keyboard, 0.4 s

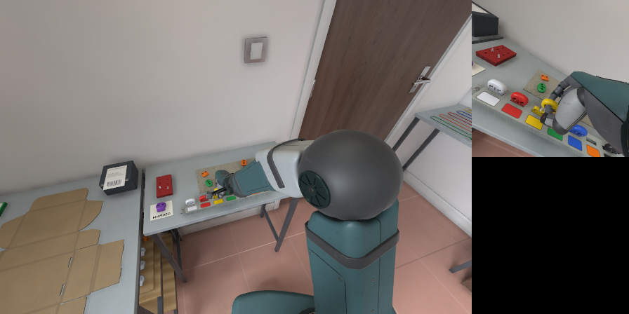R -70 627 459, -23 97 3, -21 -9 97, 2, tips 18 34 107, 18 57 108, 7 45 63. Base. Head 7 44. Camera 683, 0 69 72, 100 0 0

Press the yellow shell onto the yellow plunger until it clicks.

> a9 f9 s2 k1 q1 x2
